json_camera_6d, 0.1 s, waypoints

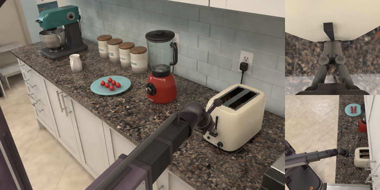R 284 143 1080, 53 43 73, 65 35 -68, 0. Camera 783, -6 -86 -50
{"arm": {"position": [0.284, 0.143, 1.080], "rotation": [0.546, -0.833, 0.088, 0.647, 0.353, -0.676], "gripper": 0.000}}

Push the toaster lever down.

{"arm": {"position": [0.253, 0.144, 1.051], "rotation": [0.479, -0.878, -0.001, 0.648, 0.354, -0.675], "gripper": 0.040}}
